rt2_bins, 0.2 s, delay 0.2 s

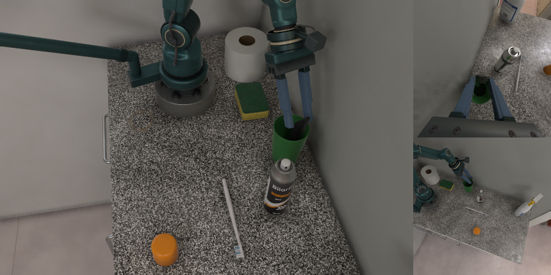R 277 135 144, 54 -1 -84, 0 -100 0, 31. Camera 687 -225 735, -58 24 -78, 39 92 -1

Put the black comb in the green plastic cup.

0 127 128 126 128 128 128 185
